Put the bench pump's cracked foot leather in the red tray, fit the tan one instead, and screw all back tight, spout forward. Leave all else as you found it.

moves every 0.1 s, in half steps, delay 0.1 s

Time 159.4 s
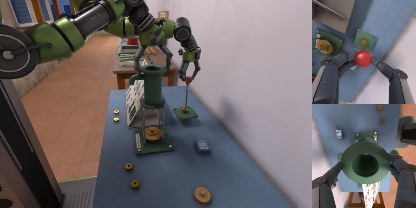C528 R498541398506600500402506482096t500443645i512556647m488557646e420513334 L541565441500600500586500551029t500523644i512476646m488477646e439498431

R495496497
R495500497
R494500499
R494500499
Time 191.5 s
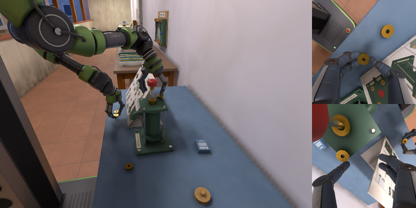C528 R498573420500600500407500538068t500457645i512543647m488543647e432505356 L445619439500600500563500577019t500519644i512483646m488484645e365511433

R501502447
R482502449t500499500
R466500456
R452498474t500504500
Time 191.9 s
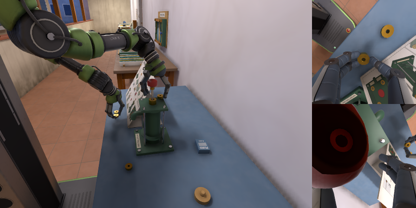C528 R498573412500600500407500538074t500451645i512543647m488543647e430508350 L445619439500600500563500577019t500519644i512483646m488484645e365511433

R447496489
R453490498t500506500
R469482504t500507500
R495474503t500506500
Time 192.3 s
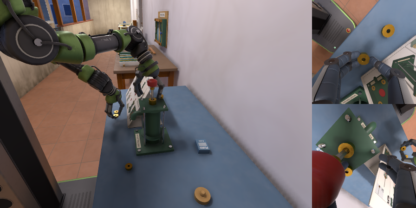C528 R492572410500600500408500538070t500455645i512543647m488543647e426509347 L445619439500600500563500577019t500519644i512483646m488484645e365511433

R525472499t500501500 Lt500481493m500515494
R562482499t500498500
R584500499
R576516498
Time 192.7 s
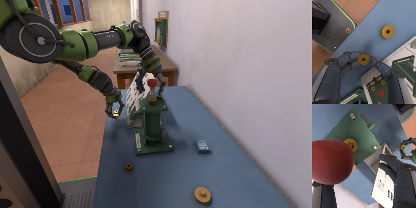C528 R496569411500600500407500538068t500457645i512543647m488543647e428509348 L445619439500600500563500577019t500519645i512483646m488484645e365511433

R552528495
R526522493
hold
R501504496
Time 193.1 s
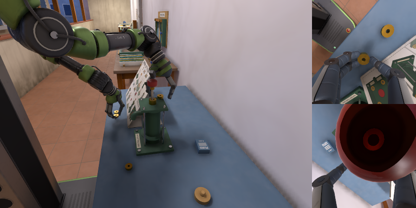C528 R505573410500600500407500538069t500456645i512543647m488543647e434506352 L445619439500600500563500577019t500519645i512483646m488484645e365511433

hold
hold
hold
R500484498500514500500t500504500i500496500m500496500
R498468498500530500500t500512500i500488500m500488500
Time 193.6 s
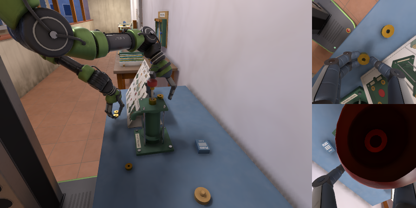C528 R505573410500600500407500538069t500456645i512543647m488543647e434506352 L445619439500600500563500577019t500519645i512483646m488484645e365511433

R498450498500554500500t500512500i500488500m500488500
R496436497500568500500t500503500i500498500m500498500
R496414497500554500500t500514497i500489498m500489498
R492394490500530500500t500503500i500498500m500498500
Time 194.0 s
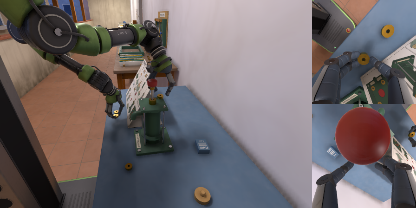C528 R505567410500600500419500559049t500467645i512533647m488533647e436504354 L445619439500600500563500577019t500519645i512483646m488484645e365511433

R476378470500498500500t500515497i500488498m500488498
R455378442500474502500t500497501i500500501m500500501 L498492498
R432416406500454502500 L504458493
R417466380498442500500 L511416486500502500500
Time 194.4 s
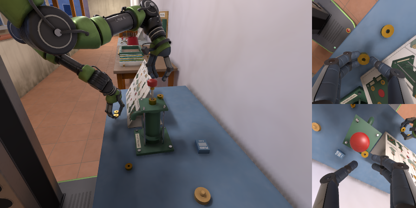C528 R503549407500600501424500565031t500477644i512525646m488525646e434506352 L445619439500600500563500577019t500519645i512483646m488484645e365511433

R411524367498438500500 L526382475500504500500
R415564368498438500500 L540364463
R423596378498442500500 L555362452500504500500t500477490i500521491m500517493
R434616388500446500500 L569364443500506500500t500474488i500523489m500520491
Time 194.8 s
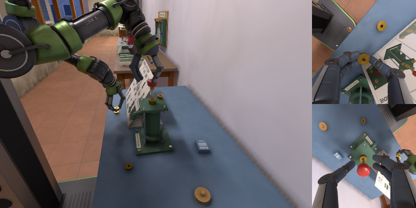C528 R488551385500600500406500533040t500470645i512528647m488528647e413514326 L449601435501600500565499576019t500519645i512483646m488484645e361510436

R441632400500452500500 L579372435t500471486i500525488m500522490
R450642408500454500500 L584378430500506502500
R456650417500458500500 L589384425
R462656429500460500500 L594388424500504502500
